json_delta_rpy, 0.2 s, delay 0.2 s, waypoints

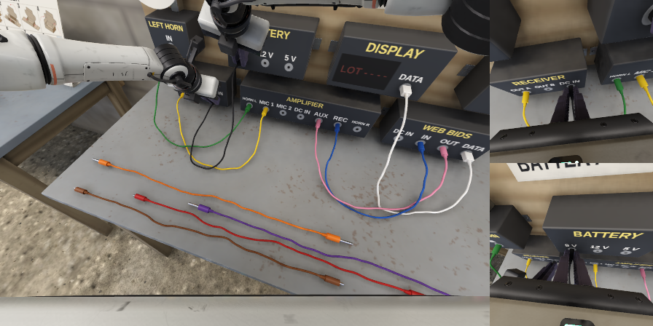R 684 12 211, 66 -6 -75, -32 -92 -21, 11. L 716 104 60, 60 -21 -77, -33 -94 0, 11. Base. Head 0 54. Camera 144 0 479, 59 0 -81, 0 -100 0

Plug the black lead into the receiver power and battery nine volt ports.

{"right": {"position": {"x": 1.3, "y": -2.3, "z": 0.4}, "rotation": {"roll": -0.1, "pitch": -0.6, "yaw": -0.2}, "grip": 0.21}, "left": {"position": {"x": 0.4, "y": -1.0, "z": 0.4}, "rotation": {"roll": -0.4, "pitch": -0.7, "yaw": -0.2}, "grip": 0.21}, "head": {"pan": 0.5, "tilt": -0.2}}
